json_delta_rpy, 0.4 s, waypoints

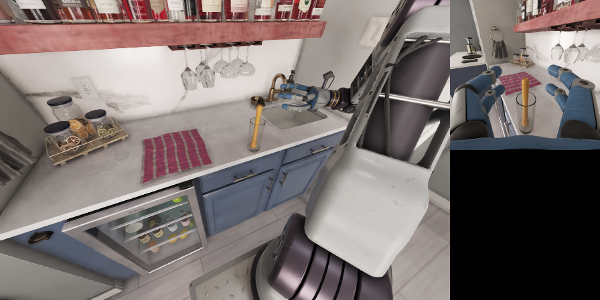R 707 -273 276, 50 87 1, 87 -50 2, 76, tips 19 -46 147, 18 46 147, -18 46 147, -18 -46 146. Camera 278 157 499, 69 -29 -66, -39 -92 0

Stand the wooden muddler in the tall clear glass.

{"done": true}
